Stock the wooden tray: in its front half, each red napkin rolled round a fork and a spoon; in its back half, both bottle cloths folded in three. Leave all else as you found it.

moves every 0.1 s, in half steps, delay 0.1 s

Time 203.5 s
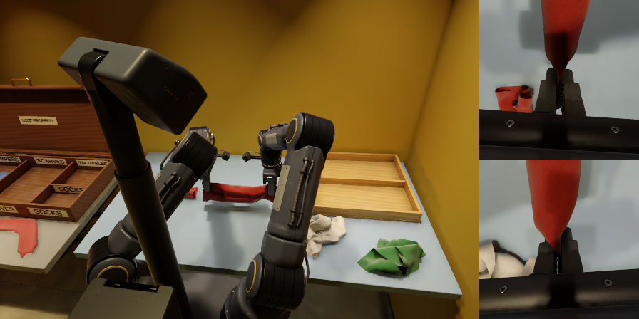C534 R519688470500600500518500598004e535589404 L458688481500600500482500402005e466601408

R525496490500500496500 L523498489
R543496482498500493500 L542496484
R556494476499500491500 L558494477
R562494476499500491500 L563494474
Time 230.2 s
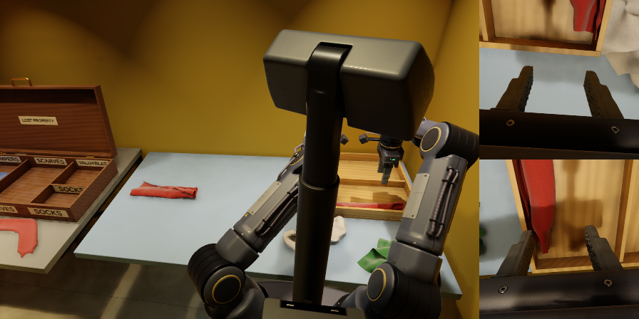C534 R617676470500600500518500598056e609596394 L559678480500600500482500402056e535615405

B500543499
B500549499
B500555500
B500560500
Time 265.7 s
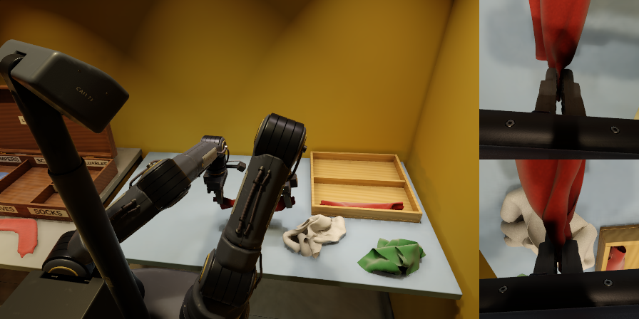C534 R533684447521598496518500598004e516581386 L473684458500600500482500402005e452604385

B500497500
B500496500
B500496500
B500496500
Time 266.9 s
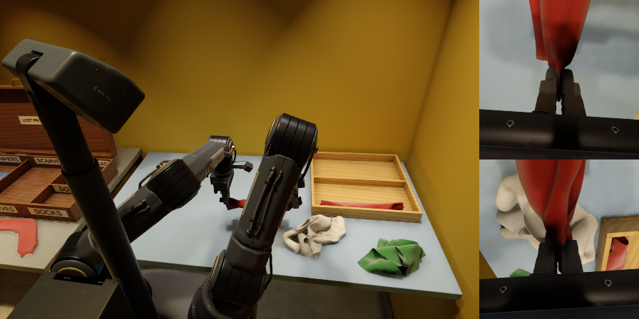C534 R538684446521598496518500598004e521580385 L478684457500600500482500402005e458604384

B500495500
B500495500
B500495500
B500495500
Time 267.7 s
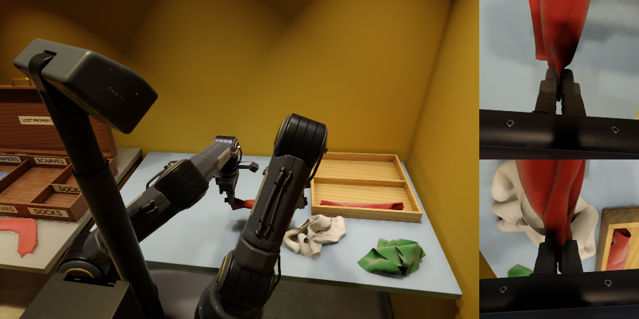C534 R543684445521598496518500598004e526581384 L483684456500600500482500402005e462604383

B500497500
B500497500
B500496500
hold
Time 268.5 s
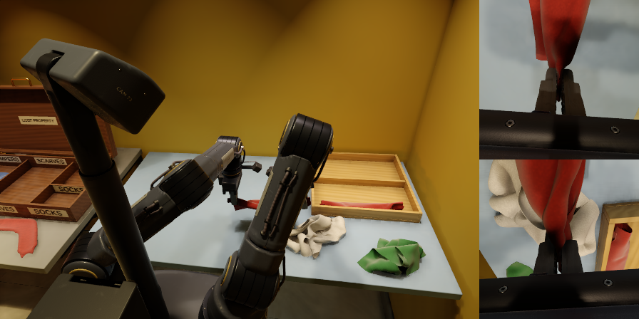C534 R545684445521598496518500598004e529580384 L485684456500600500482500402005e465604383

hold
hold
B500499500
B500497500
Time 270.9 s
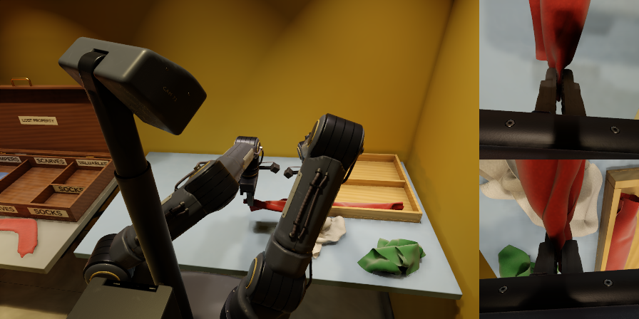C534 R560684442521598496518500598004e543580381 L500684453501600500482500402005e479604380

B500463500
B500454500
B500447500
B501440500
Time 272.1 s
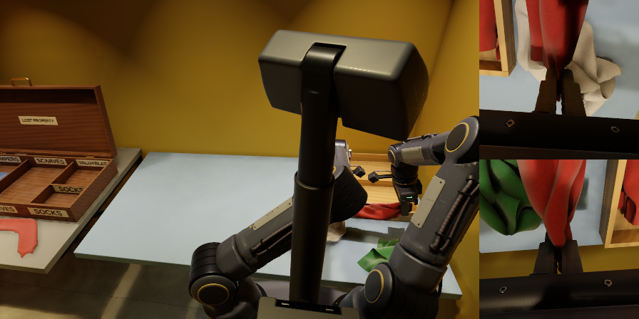C534 R626684430520598496518500598004e609580369 L566684441500600500482500402005e545603368

hold
hold
hold
hold
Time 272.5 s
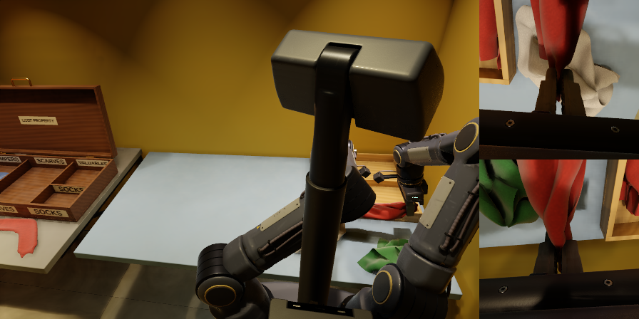C534 R627684430521598496518500598004e610580369 L567684441501600500482500402005e546603368

hold
hold
hold
R497504501 L497504503
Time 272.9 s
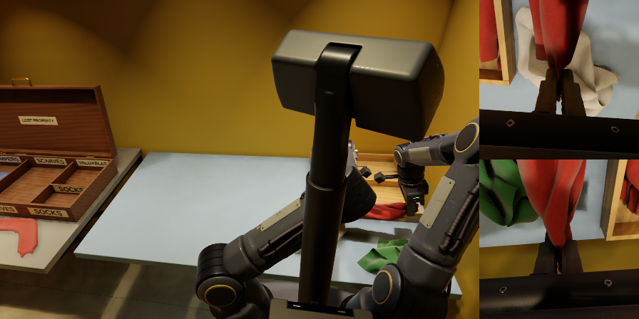C534 R627684430521598496518500598004e610581369 L567684441500600500481500402005e547604368

R497510507 L499510508
R499518515 L499518515
R499524519 L499524519
R500526522 L502526524500500500500
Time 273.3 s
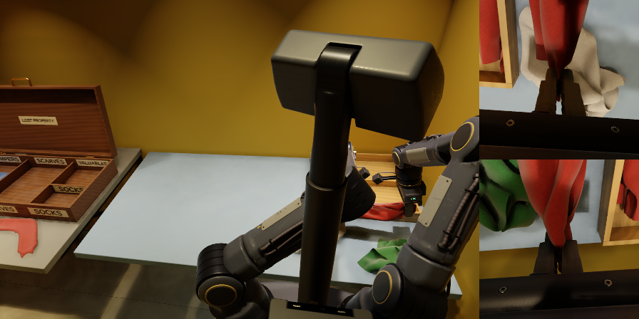C534 R627687433521598496518501598004e611582372 L567687443500600500482500402005e547605370

R502522524 L502524524
R503520527 L503520527
R504518529 L502518529
R503516531 L504518529
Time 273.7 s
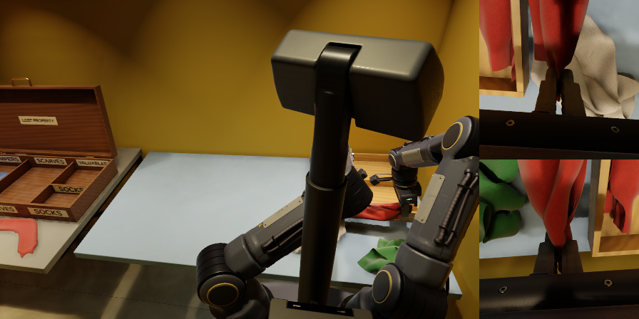C534 R628693439521598496518500598004e611587381 L568693450500600500482500402005e549610378

R503512531 L503514531
R503508533 L504510534
R503506533 L504506534
R504504534 L504502534
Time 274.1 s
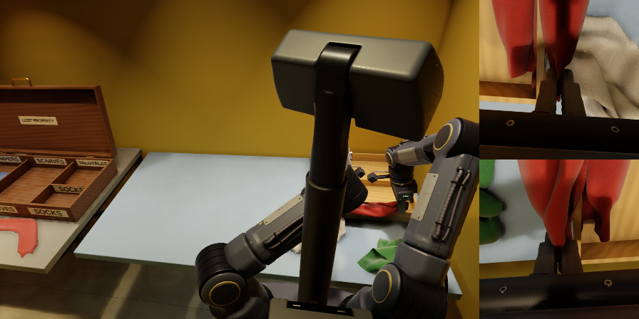C534 R629696446521598496518501598004e612590385 L570696457500600500482500402005e550614383

R504502534502500501500 L504502534
R504500534 L504502536
R504500536503500499500 L504502536503500499500
R504500536505498498500 L503502533504500500500
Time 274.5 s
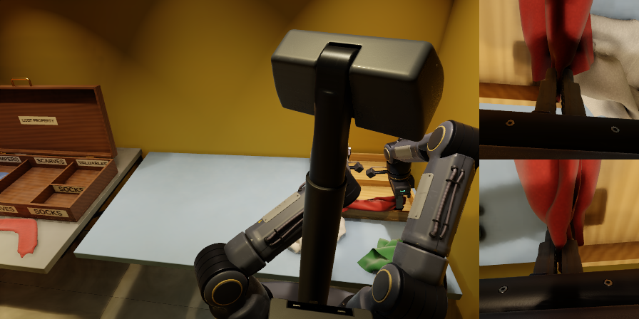C534 R631697454520598496518500598004e612594391 L571697465500600500482500402005e549617391

R504502534507498498500 L504502534507500498500
R504502534509498499500 L504502534510500497500
R504504534511498498500 L504502534510498497500
R504506534514498497500 L503506533514498497500
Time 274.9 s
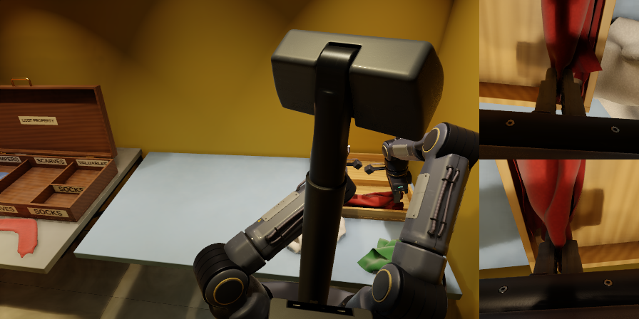C534 R632698463521598503516493598004e612598395 L573698473501600506482506402005e548622397

R504510534517496496500 L503510533518500496500
R504514529520496497500 L503514531520502497500
R504514529523496496500 L504514529523500496500
R504514529523496496500 L504516529523500496500
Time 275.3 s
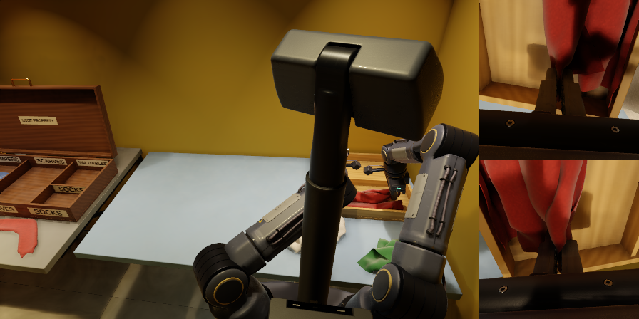C534 R634701469524596515514481597004e612599396 L574701480503598519482519403005e549623396

R502518529523494496500 L502518529523500496500
R503520527523494496500 L503522527523500496500
R502520524521496495500 L502522524523500496500
R502516518516498497500 L502516518518500498505
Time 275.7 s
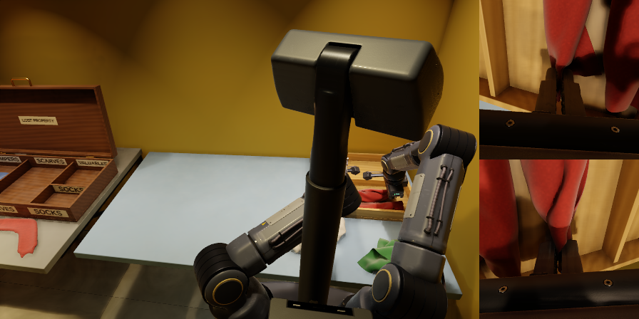C534 R635705475526591532509465593004e612600397 L575705486506593535483536408005e552626393

R500510511511498498500 L500510511511500498500
R498504506 L498506506
R497500501
hold
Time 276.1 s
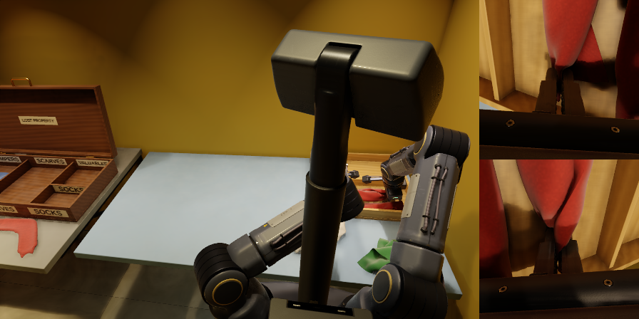C534 R635708478526588538508458591004e610601399 L575708489508591542483542411005e553629392

L499498497
hold
hold
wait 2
R497498497504498500500 L497498497504500500500
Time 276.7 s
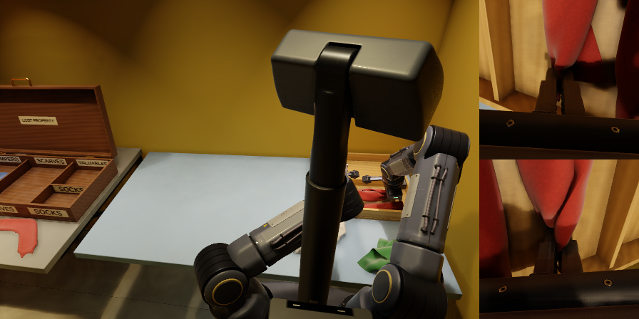C534 R635708478526589538508459591004e610601399 L575708489508591541484542411005e553629392

R498498495507498498500 L498498495509500499500
R498496493511498498500 L496496492514500497500
R498496493516496497500 L497498490516500497500
R498494495516496497500 L497496490513500499500
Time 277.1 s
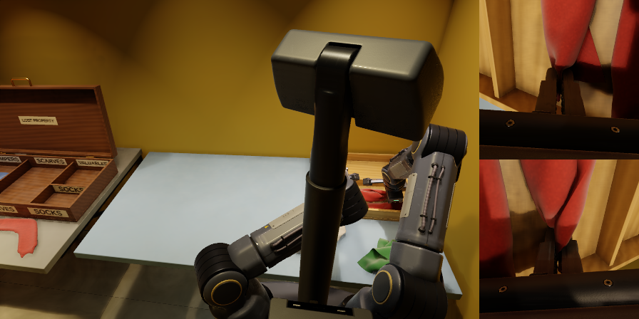C534 R635707477527585546505451587004e607599399 L575707488509586549484550415005e555628387

R498496495511498498500 L496498494511500498500
L497498497
hold
hold
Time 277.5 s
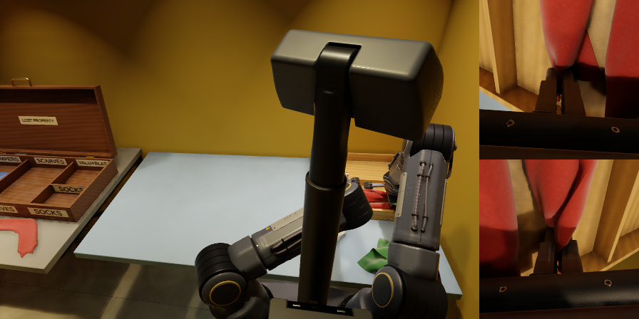C534 R635707476527582550504447585004e602598400 L575707487510584554485555418005e556627384

hold
R498496499500500500516 L498498499500500500515
hold
hold
hold
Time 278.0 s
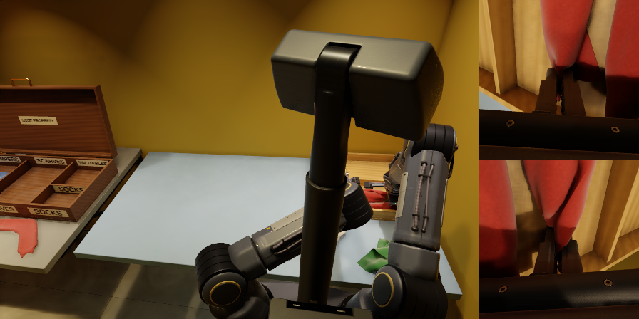C534 R635707477527582550504447585010e603598400 L575707487510584554485554418005e556628384

hold
hold
R498502495
hold
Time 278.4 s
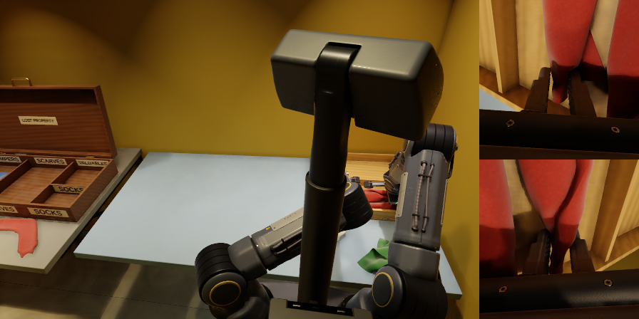C534 R635707477527582551504446584019e603598400 L575707487510584554485555418019e556627384

hold
R495494490496500499500 L497494490497500501500
R493482485494502500500 L495484485493500502500
R488462481490502503500 L494466481489500502500
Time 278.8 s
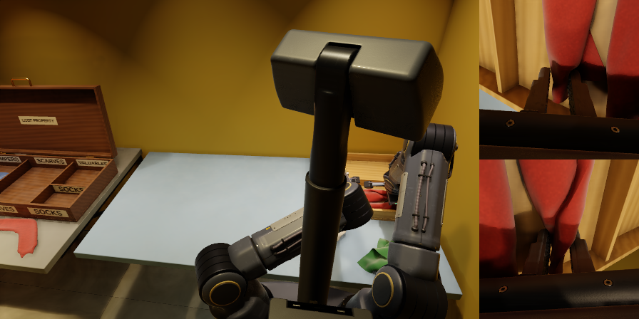C534 R635706476527582550504447585020e603597400 L575706486510584553485554417020e556627384

R485450477484504503505 L494452476484500503505
R484450481479506505500 L493448478478500502500
R482452487474506512513 L489452483471500504514
R480458490471504515500 L485456488468500505500
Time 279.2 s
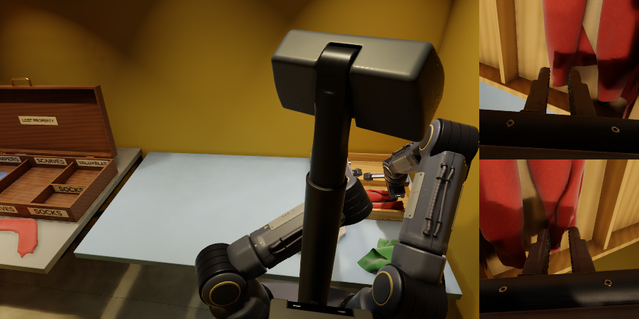C534 R632697472526588540508457590020e609593391 L574698482508590543484544412025e553621384

R479462492472504517522 L485460490468500505511
R477464493471504519500 L483458489468500505500
R478460492473504520511 L479454488470500506511
R476454489477502517500 L475452486475500504500
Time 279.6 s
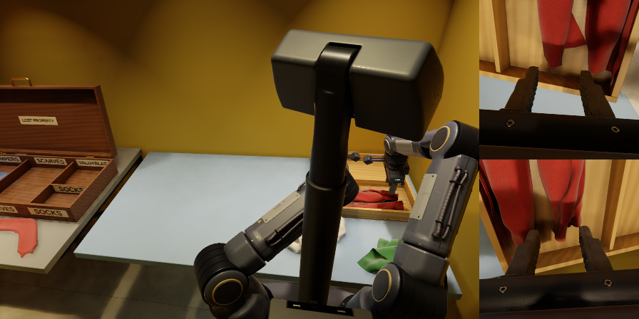C534 R628689471515597519515479597043e614594390 L571688480504598520482520404045e548617393

R476450485482500513511 L474450484482500504510
R476448485488500510500 L475452482486500503500
R479446482488502508510 L474452479489500502510
R479448482491500507500 L471454481491500501500
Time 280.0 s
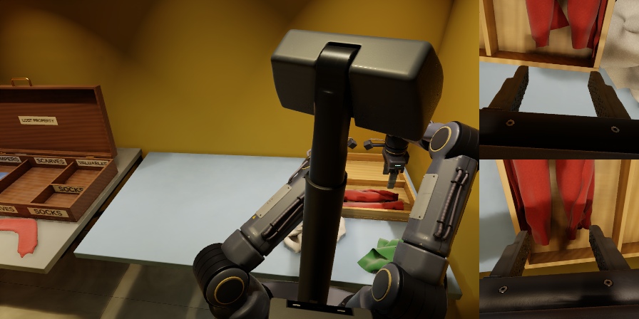C534 R623678468504600505517494598065e614595391 L566678477501600505482505402066e543613399

R479450482494500504505 L471456481494500500504
R485460484497500503500 L477466483
R489472489 L483476487
R494484493 L492488493
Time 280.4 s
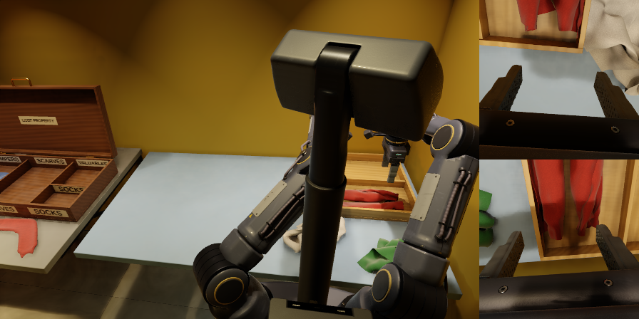C534 R620668465500600500518500598080e613592388 L561669473501600500482500402080e540608397

hold
hold
hold
R498498499 L496502499
L499506497497500497500
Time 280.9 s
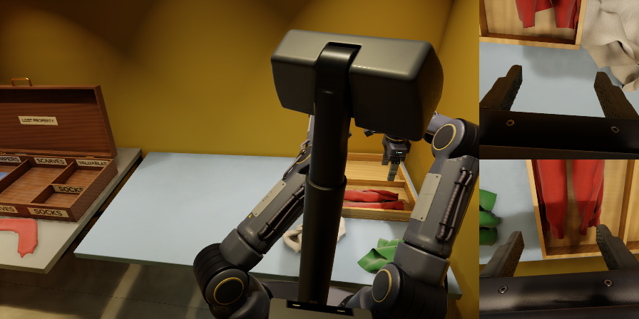C534 R619666464500600500518500598080e613591387 L560668472500600500482500402080e540607396

L506514496494500493500
L511522493490498488500e487500518
L514530490487498482500e483498523
L517534489486498480500e482500525
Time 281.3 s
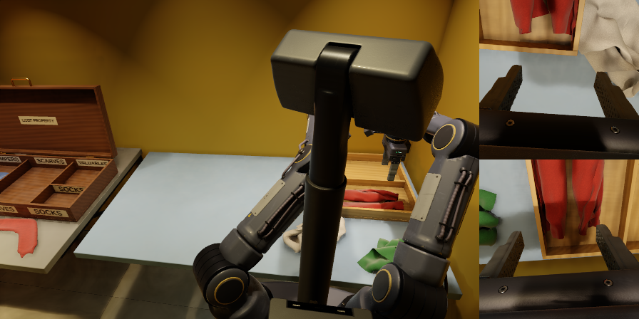C534 R619666464500600500518500598080e613591387 L562672472507600494482496402080e537607399

L523540485484498475500e481502529
L528540483480496469500e477504534
L533536480478494466500e475506538
L538532478477492464500e471504538
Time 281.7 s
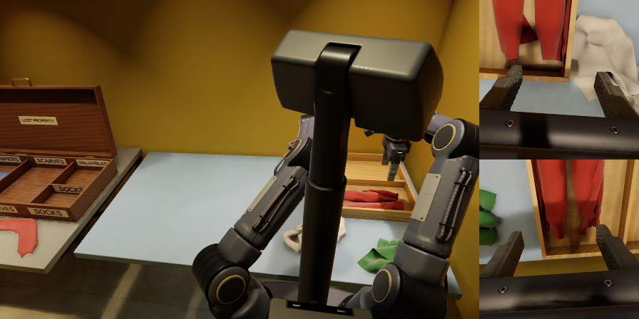C534 R619666464500600500518500598080e613591387 L567681469526595481483485403080e533607406

L544528478477490459500e465504542
L549518482480488456500e461504541
L560506493490488452500e459500536
L569494511509486452500e461490524
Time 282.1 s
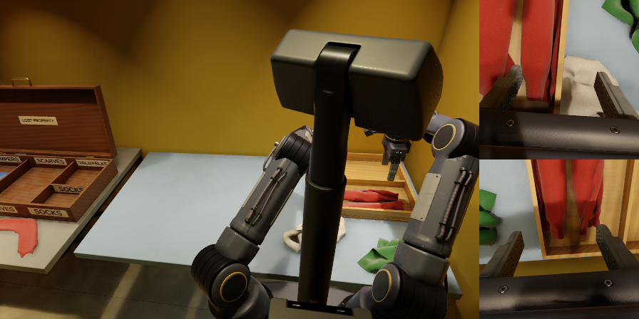C534 R619666464500600500518500598080e613591387 L577686465551581471484475404080e527607412

L563484526527484461500e469480508
L553480530538484472500e475476497
L545478534544484480500e479474492
L535478532545482489500e481474489
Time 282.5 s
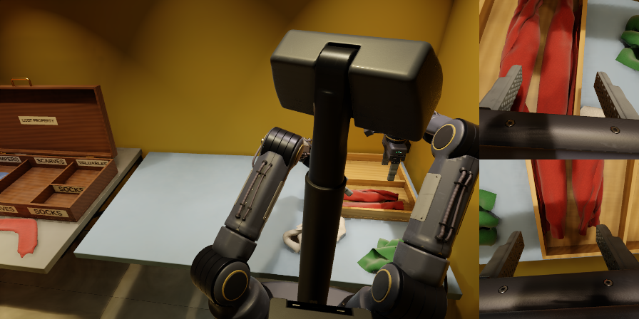C534 R619666464500600500518500598080e613591387 L592683470577564492491499400080e519602414

L524480528546482496500e480472486
L514480520544482502500e480472486
L505482515541482509500e480472486
L493484508537480516500e478474485
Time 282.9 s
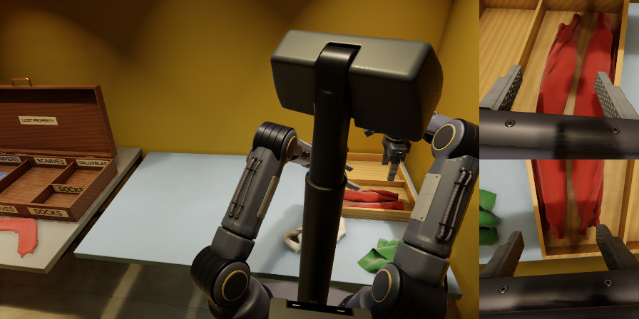C534 R619666464500600500518500598080e613591387 L597680476578560519502528404080e516598412

L480484507530476518500e475476486
L463486512520468516500e476478489
L441488521506454513500e473480492
L419494523488442508500e470482495
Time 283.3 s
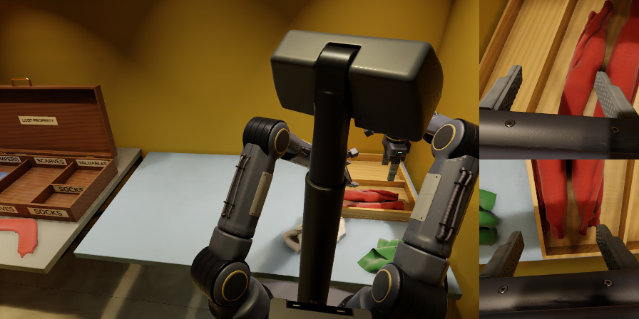C534 R619666464500600500518500598080e613591387 L593677478564561546515549414080e510592409

L403502519476432502500e468486499
L396514504467428498500
L402518489462432499500
L409522470460438500500
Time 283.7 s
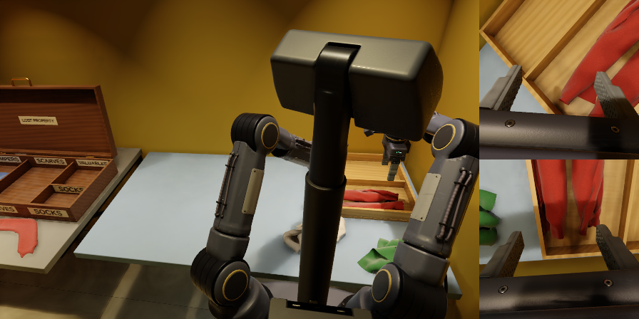C534 R619666464500600500518500598080e613591387 L574677482536571560553537424080e503588408

L421522455460444500500e475492499
L430520442459450502500e480492497
L442516433459456502500e478494500
L452512429459462502500e478496500
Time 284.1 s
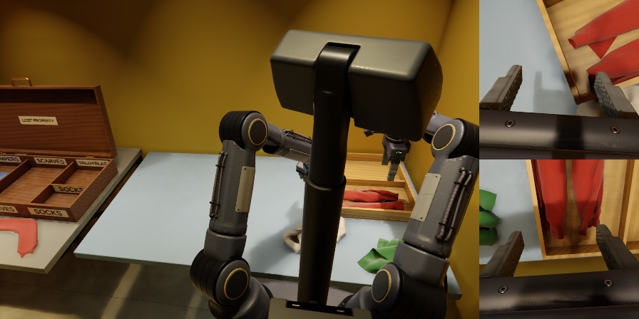C534 R619666464500600500518500598080e613591387 L556682473512588546582517445080e497586408

L461506428461468502500
L470502433465474502500
L478498440470478501500
L482496444472482500500
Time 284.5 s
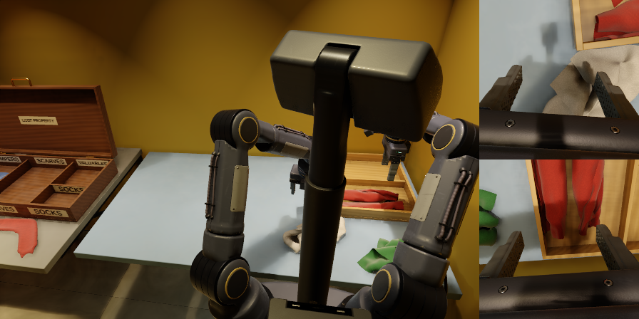C534 R619666464500600500518500598080e613591387 L548684458502598520593505463080e492585407

L488494453476486502500
L492494465482490502500
L495496474489492500500
L495498485494496500500
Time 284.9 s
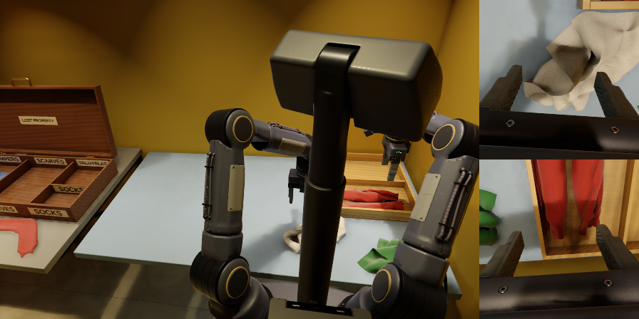C534 R619666464500600500518500598080e613591387 L545683448500600503596501473080e489584407

hold
L499498497
hold
hold
L499508502500500500488
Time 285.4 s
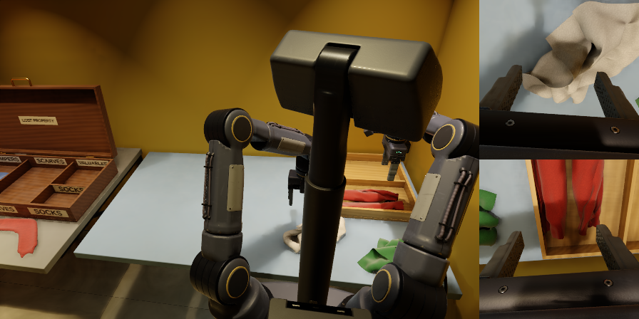C534 R619666464500600500518500598080e613591387 L545683446500600500597500475080e489584407

L498522506500500500466
L499538508
L500548511500500500460
L500552511502500501465
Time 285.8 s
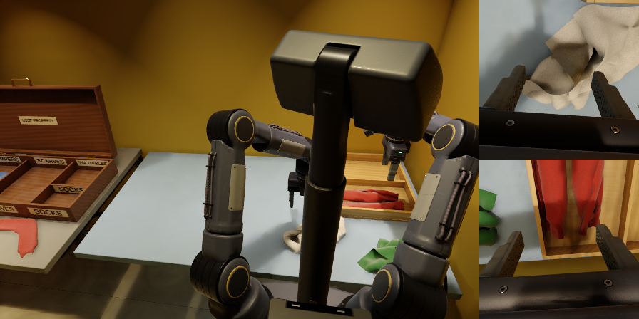C534 R619666464500600500518500598080e613591387 L545688447500600500597500475066e491586410

L499554508503500499473
L500554504
L499554502
L498554499500500500500
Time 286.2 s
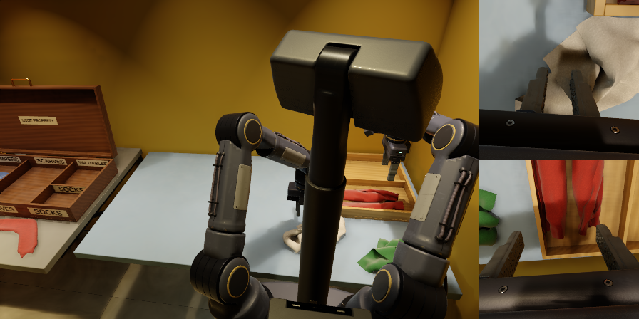C534 R619666464500600500518500598080e613591387 L545701449500600500597500475025e496592416

L498552499
L498542499
L498528499
L499514497
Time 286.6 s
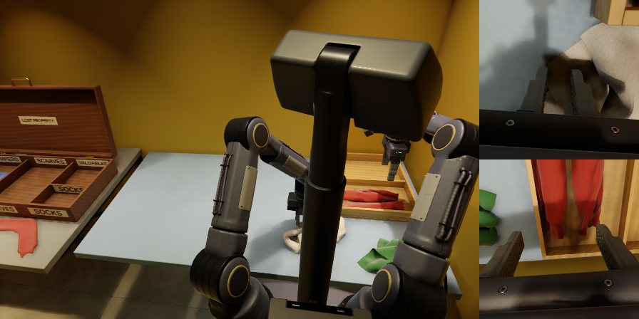C534 R619666464500600500518500598080e613591387 L545711449500600500597500475025e499596419

hold
hold
L498502499500500500494
hold
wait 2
